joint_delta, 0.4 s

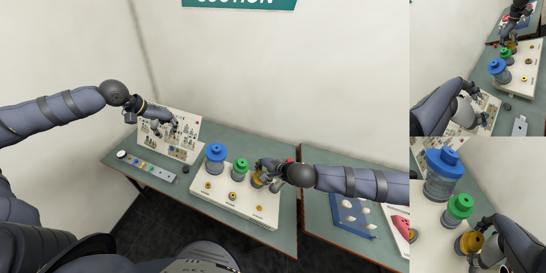R joints 89 55 -121 124 30 -50 79, 461 -180 912, -1 -1 -100, 95 30 -1, 52, tips 15 13 125, 24 80 126, 6 80 125, -9 40 64, -21 39 59. L joints 93 72 -91 117 96 -55 -7, 480 240 1080, 0 0 -100, -64 77 0, 34, tips 15 -22 125, 24 -71 125, 7 -71 126, -10 -41 65, -21 -39 60. Torso joints 760. Base. Camera 129 15 1471, 67 13 -73, 19 -98 0

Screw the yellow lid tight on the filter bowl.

R544526458459607678245501t500500500i500500500m500500500r499500502l500500500 L501500500501500499500499t500500500i500500500m500500500r500500499l500500500 B500500500
